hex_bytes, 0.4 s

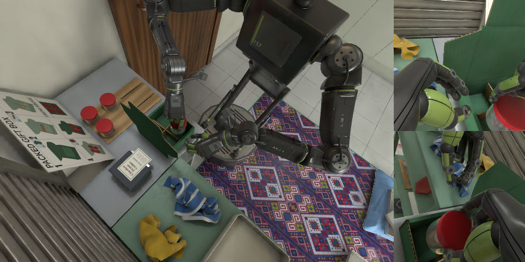R -4 723 359, -1 100 -1, 7 -1 -100, 38, tips 15 14 124, 15 90 126, 6 45 63, -10 43 56, -22 42 50. L 47 713 271, -53 71 46, 66 1 75, 13, tips 15 -33 125, 24 -61 126, 6 -61 126, -10 -41 66, -22 -39 60. Base. Camera 872, 9 91 40, 100 -10 0

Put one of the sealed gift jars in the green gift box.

7FD7E38F5800800800C36800800800800800800800800800800800800800800800800800800800800800DBF800800800800800800800800800800800800800800800800800800
